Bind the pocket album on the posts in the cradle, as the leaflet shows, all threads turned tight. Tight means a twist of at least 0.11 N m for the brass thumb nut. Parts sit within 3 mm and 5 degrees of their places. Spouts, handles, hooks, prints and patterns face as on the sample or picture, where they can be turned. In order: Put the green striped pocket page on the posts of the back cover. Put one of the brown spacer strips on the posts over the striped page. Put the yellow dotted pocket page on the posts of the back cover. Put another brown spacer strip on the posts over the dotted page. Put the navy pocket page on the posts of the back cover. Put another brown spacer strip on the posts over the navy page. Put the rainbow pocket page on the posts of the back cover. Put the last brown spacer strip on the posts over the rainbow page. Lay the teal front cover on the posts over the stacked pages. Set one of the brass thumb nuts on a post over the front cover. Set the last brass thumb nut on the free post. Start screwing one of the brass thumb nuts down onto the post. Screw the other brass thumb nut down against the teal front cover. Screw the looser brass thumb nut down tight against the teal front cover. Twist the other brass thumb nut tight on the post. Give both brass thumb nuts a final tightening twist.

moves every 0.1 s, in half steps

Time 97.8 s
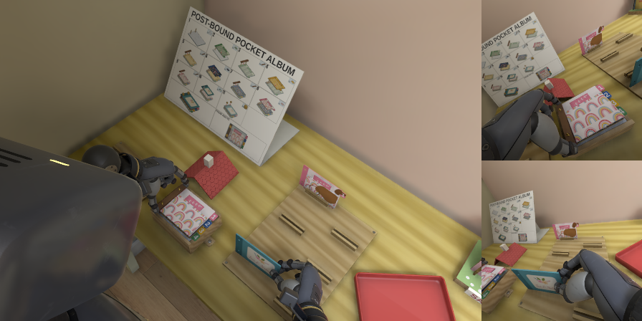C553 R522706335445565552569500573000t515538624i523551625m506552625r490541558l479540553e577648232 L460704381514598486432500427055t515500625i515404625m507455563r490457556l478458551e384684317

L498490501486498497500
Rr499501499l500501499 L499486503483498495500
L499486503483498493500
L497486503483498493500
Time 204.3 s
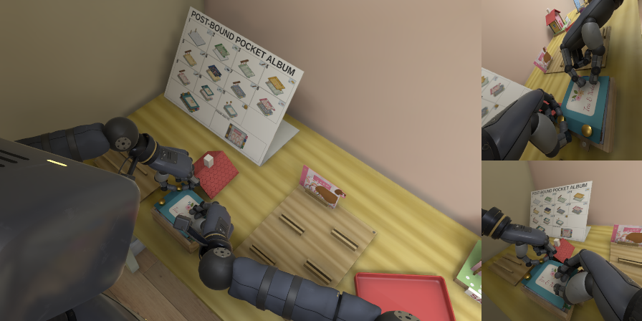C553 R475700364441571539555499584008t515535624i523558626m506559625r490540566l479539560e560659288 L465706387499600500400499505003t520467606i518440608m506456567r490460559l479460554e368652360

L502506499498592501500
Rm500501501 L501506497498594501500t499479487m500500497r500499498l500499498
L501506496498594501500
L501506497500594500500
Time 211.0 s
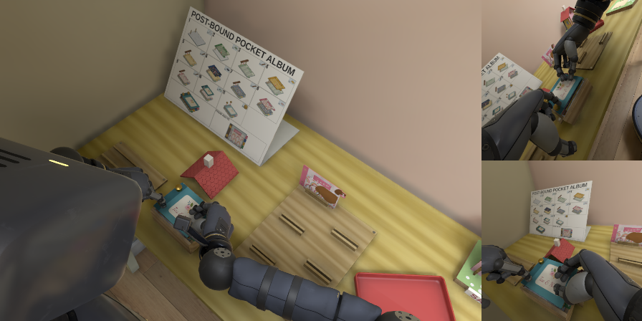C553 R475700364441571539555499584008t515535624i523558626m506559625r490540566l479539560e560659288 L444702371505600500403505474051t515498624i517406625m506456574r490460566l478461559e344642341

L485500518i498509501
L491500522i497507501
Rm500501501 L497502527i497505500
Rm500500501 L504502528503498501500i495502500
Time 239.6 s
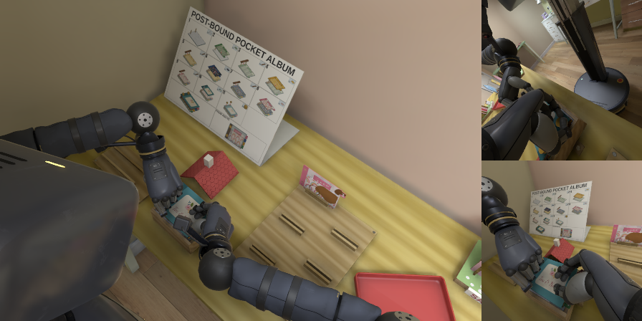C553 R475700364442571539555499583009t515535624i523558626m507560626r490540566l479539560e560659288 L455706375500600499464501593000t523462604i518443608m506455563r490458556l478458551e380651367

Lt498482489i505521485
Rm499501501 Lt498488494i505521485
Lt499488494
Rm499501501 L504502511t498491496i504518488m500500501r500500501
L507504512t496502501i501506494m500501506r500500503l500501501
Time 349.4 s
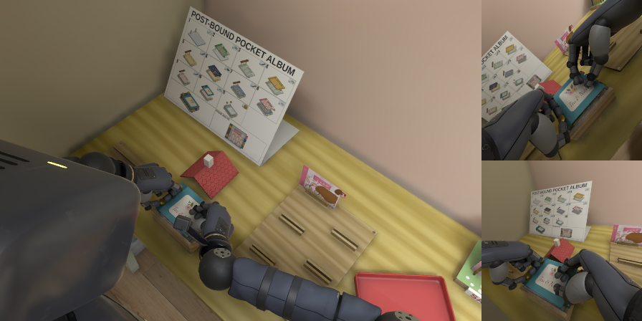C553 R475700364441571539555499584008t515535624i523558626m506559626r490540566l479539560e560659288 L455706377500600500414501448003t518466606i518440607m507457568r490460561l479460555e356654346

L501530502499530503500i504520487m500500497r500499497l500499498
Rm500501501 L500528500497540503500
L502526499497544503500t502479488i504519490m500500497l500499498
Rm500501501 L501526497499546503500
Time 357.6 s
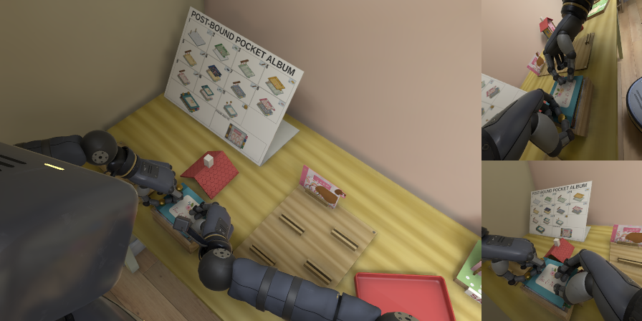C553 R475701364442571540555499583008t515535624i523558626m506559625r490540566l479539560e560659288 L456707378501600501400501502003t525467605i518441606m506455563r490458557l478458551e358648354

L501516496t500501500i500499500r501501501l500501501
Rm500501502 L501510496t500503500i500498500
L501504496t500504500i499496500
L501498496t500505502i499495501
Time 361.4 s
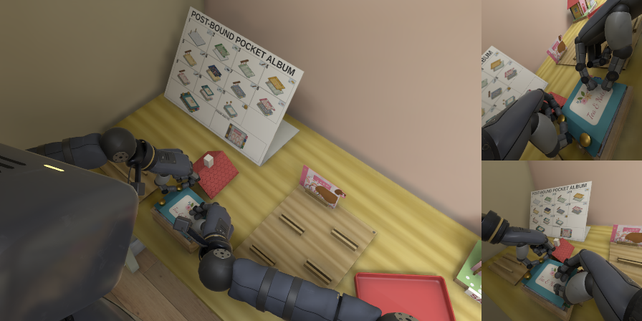C553 R475701363442571540555499583009t515535624i523558626m507559626r490540566l479539560e560659288 L465706388501600501403501475004t521468605i519441606m506457572r490460564l478461558e367655356

L499528498499540503500m500500497r500500497
Rm499502501 L499528498497540503500m500500497r500500497l501499498
L499528498497536503500m500500497l500500498
L499528496499524503500m500500497r500500497l500500498
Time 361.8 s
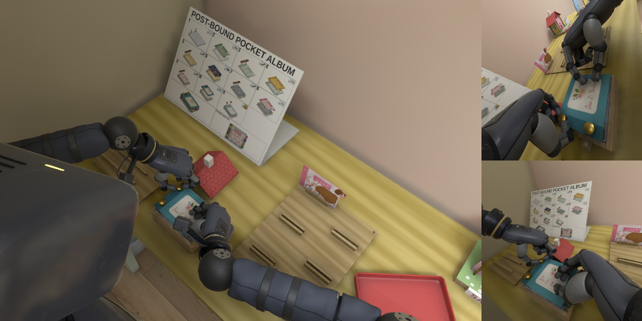C553 R475700363441571540555499584009t515535624i523558626m507560626r490540566l479539560e560659288 L465706388502600501400502501003t524467605i518441607m506457568r490460561l479460555e369652360

Rm499501501
Lm500500497r500499497l500499498
hold
Lt498485493i503515492
Rm500500501 L498522494t499495498i501506498m500500501r500500501l500501500
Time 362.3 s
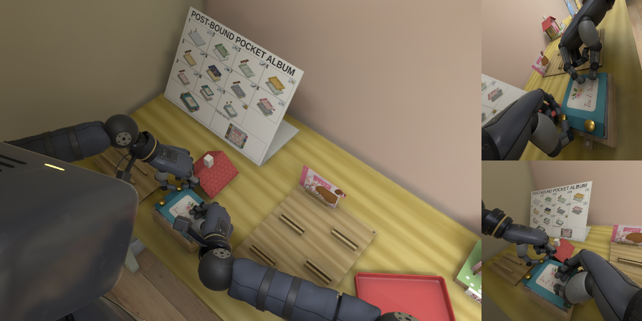C553 R475700364441571540555499584009t515535624i523558626m506559626r490540566l479539560e560659288 L465706388502600501400502505003t524467605i518441607m506457565r490459558l479459553e369652360

L498516494498502505500t500501500i500499500m500500502r500501501l500501501
L498510494t500503501i500498500
L498504494t500504500i500497500
L499498496501502502500t500505502i499495501
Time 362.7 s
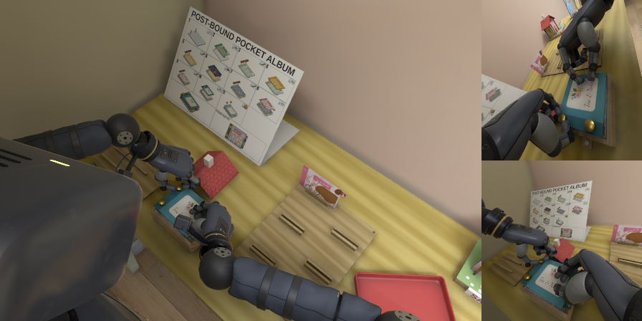C553 R475701364441571539555499584008t515535624i523558626m506558625r490540566l479539560e560659288 L465706388500600500400500505006t524469605i518439606m506457567r490460559l478460553e369652360

L499496498501496502500t497506502i499494501m500500503r500500503l500500502
L499496498500468500500t495503501i499494502m500500505r500500504l501501503
L499500498500440500500t494501500i499497501m500500506l501502503
Rm500503501 L499500498500428500500l501501503
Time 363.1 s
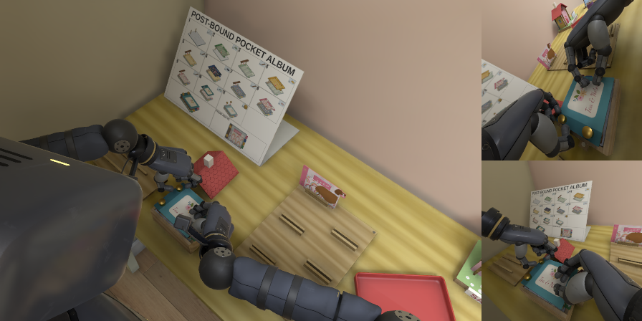C553 R475701364441571539555499584008t515535624i523558626m506558625r490540566l479539560e560659288 L465706387499600500402499483014t520474607i517433608m506457571r490460563l479461556e367653358

L500498500500428500500t498499500m500500503r500500502
L500500500502454499500r500500502
Rm499502501 Ll500500501
L501502502500498500500t499500500r500500502
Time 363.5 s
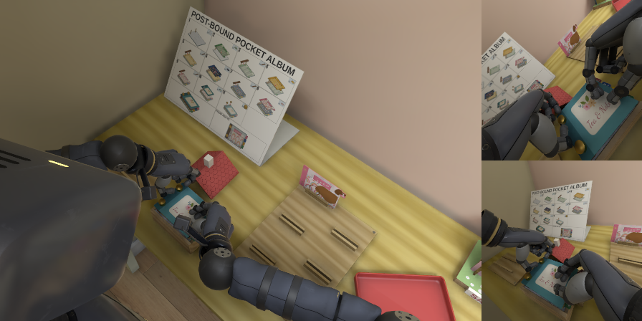C553 R475701364441571539555499584008t515535624i523558626m507558625r490540566l479539560e560659288 L465706387500600500413500451013t518473606i517433608m506457574r490460564l479462558e366657354

Ll500499501
Lt500496500i501504500l500499501
Lt500495500i501505500
L499502503
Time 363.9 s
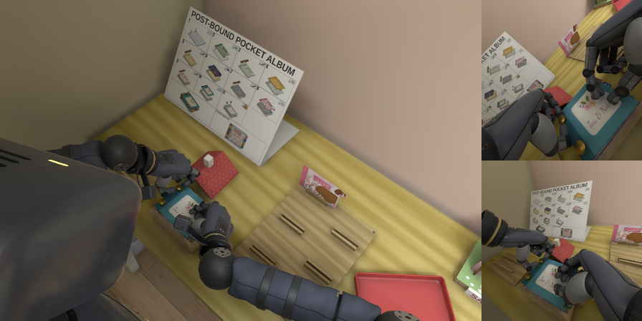C553 R475701364441571539555499584008t515535624i523558626m506558625r490540566l479539560e560659288 L465706387500600500413500451009t518471607i518435608m506457574r490460566l479461559e367657354

Li500505500
L499506503i500505500
L500516500500502500500t500501500i500505500
L500526500500506500500t500499499i500503499
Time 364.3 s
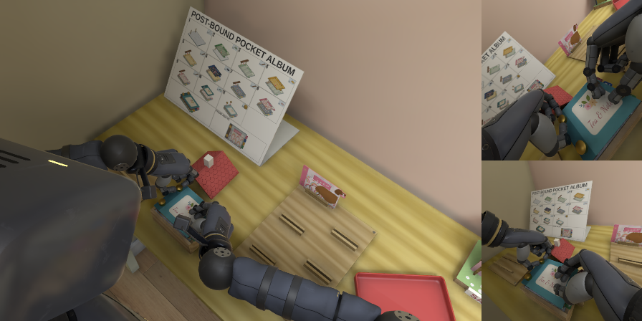C553 R475700364441571539555499584008t515535624i523558626m506559625r490540566l479539560e560659288 L465706388501600501413501451005t518469606i518440607m506457574r490460566l479461559e366657354

L499532498499518503500t501489495i502510495m500500498r500499498l500500498
Rm500501501 L499536496497530503500t502481491i503516490m500500497r500500497
L499534498497534503500t502480489i504518489m500500497l501500497
L499534498497534503500t501480490m500500497r500500497
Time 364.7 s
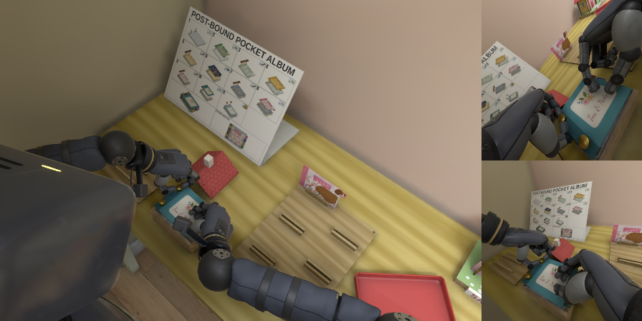C553 R475700363442571540555499584009t515535624i523558626m506560626r490540566l479539560e560659288 L465707388501600501406502467004t520468605i519441606m506457571r491460564l479461557e366654356

Rm500500501 L501534497497536503500m500500497r500500497l501499497
L501534497497534503500m500500497
Rm500499501 L501534496499522504500m500500497r500500497l500500498
Rm500499500 Lm500500497l500500498
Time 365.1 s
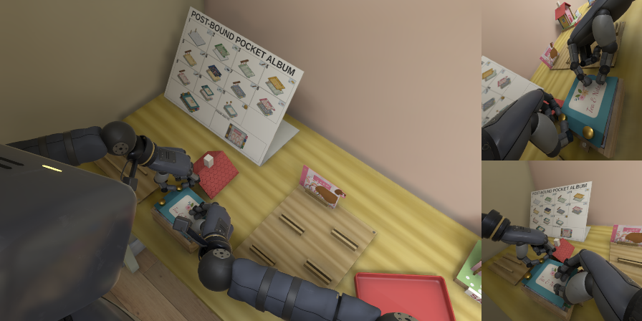C553 R475700363442571540555499583009t515535624i523558626m507559626r490540566l479539560e560659288 L465707388501600501401502487003t523467605i518441606m506457568r491460561l479460554e367651359

Lm500500497r499500497l500500498
L501534496497502503500
Rm499499500 Lm500499498r500499498l500499498
hold
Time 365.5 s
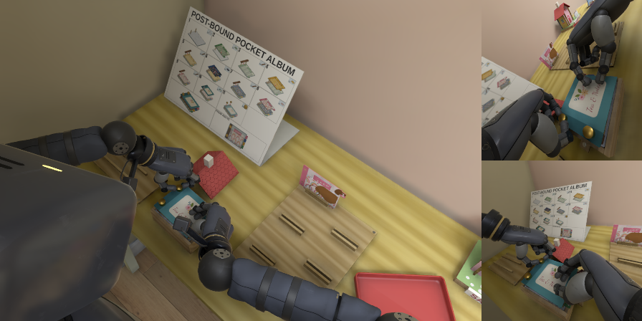C553 R475700363442571540555499583008t515535624i523558626m507559626r490540566l479539560e560659288 L465707388502600501401502487004t523467605i518441606m506456564r490460557l479460552e367651359

Lt499485493i503515492r500499499
Rm499498500 L501528496t499495498i501505498m500501500r500501500l500500501
L500520494t500501500i500499500m500501501r500501501l500501501
L500512494t500503501i500498500
L501504496t500504501i500497501
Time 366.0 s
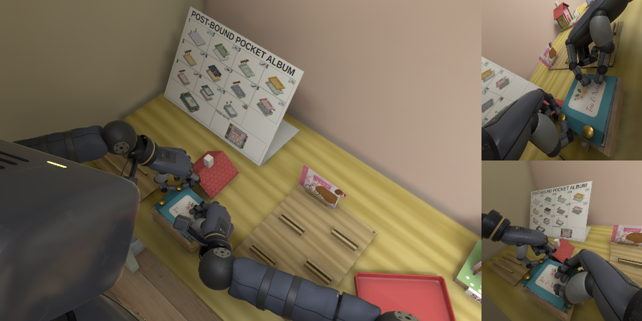C553 R475700364441571540555499584008t515535624i523558626m506557625r490540566l479539560e560659288 L465707388501600501401501488004t523468604i518440605m506457565r491460558l478460552e367651359

L501498496t500505502i499496501
L501494496501494502500t500504501i499496501e500508494
L502496495500460500500t500503500e503544461
Rm500501500 L501500497500426500500t498501500i500498501m500500504r500500503l500500503e508570435
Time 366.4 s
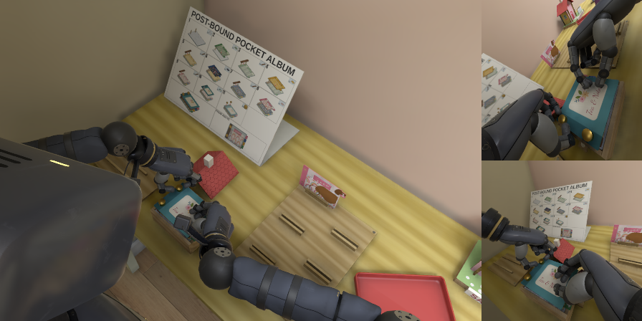C553 R475700364441571539555499584007t515535624i523558626m506557625r490540566l479539560e560659288 L465706387500600500403500476011t523473605i518435606m506457565r491460558l478460552e367655356

L497500499500438500500t496500500m500500506
L498498501t496500501i500498501m500500506r500501503
L501500502500494500500t497500501m500500505r499499504l500500502
hold
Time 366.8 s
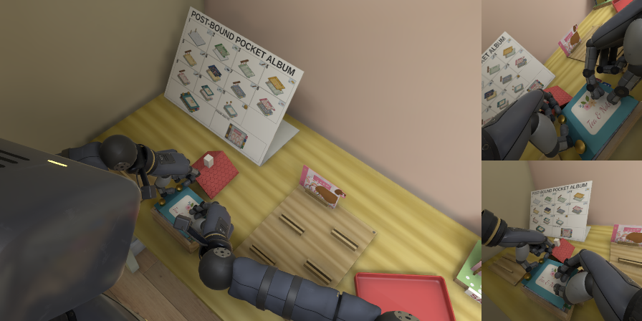C553 R475701364441571539555499584008t515535624i523558626m506558625r490540566l479539560e560659288 L465706387500600500413500451012t519473606i518434607m506457571r491461561l478460555e368661350

Rm500501501 Lt499500500m500499502r500499504l500500502
L500500500
Lm500500501r500500502l501500502
Lm500500501
L500502500
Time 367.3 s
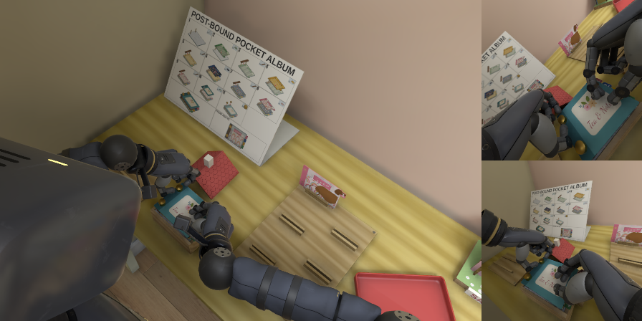C553 R475701364441571539555499584008t515535624i523558626m507558625r490540566l479539560e560659288 L465706387500600500413500450012t518473606i518433607m506456574r490460566l479460558e368661350

Ll500500501
Rm499502502 Ll500501501
L500500500
hold
R501506497 L500498500t499501500
R501498497 L500492500
R504488499 L500482500
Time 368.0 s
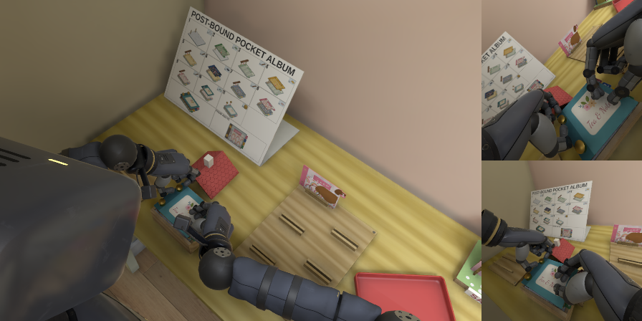C553 R475700364441571539555499584008t515535624i523558626m506559626r490540566l479539560e561659288 L465705387500600500413500450013t517473606i518433607m506456574r490460566l479461559e368661350

R506476498m500501500 L501472502
R508462493m501499499 L499462503
R515454484e523476498 L495454504
R522448479e531470493 L491446505
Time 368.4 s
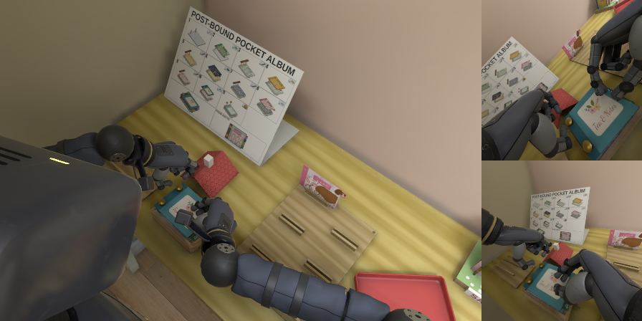C553 R477693362442571539555500583008t515535624i523558626m506559626r490540566l479539560e564655287 L464697388500600500413500450013t517474606i518433607m506456574r490460566l479461559e367659352

R527446473e534470488 L490440508
R527448473e533472484 L492442507
R522456479e525476487 L493452509
R514472486e516482490 L496468506
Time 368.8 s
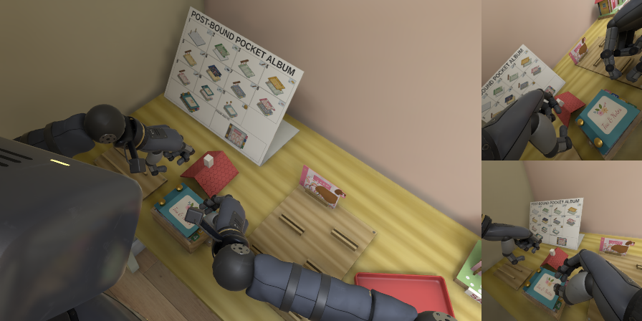C553 R482682357441571539555500583008t515535624i523558626m507559626r490540566l479539560e570649285 L462685389500600500413500450013t517474606i518433607m506456574r490460566l479461559e366654356

R506488494 L497486503
hold
hold
hold
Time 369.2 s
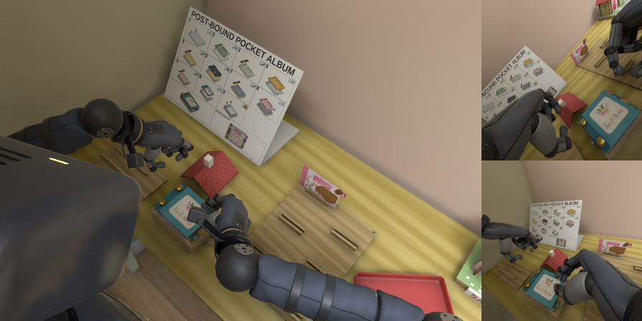C553 R483680356441571539555500583008t515535624i523558626m507559626r490540566l479539560e571648284 L462683390500600500413500450013t517474606i518433607m506456574r490460566l479461559e366653357

hold
hold
hold
hold
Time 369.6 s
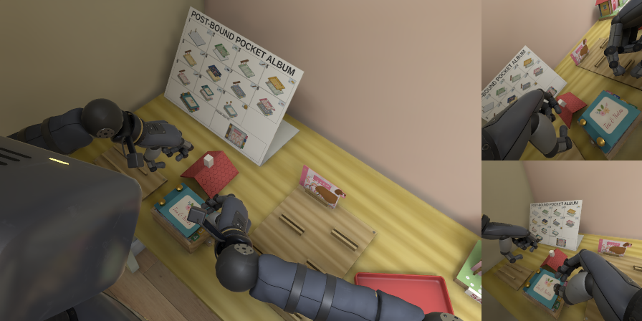C553 R483680356441571539555500583008t515535624i523558626m507559626r490540566l479539560e571648284 L462683390500600500413500450013t517474606i518433607m506456574r490460566l479461559e366653357

hold
hold
hold
hold
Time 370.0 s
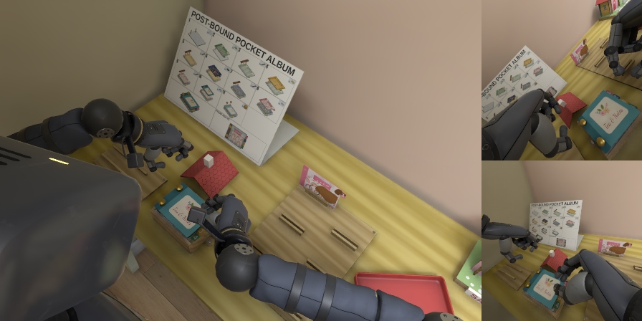C553 R483680356441571539555500583008t515535624i523558626m507559626r490540566l479539560e571648284 L462683390500600500413500450013t517474606i518433607m506456574r490460566l479461559e366653357

done
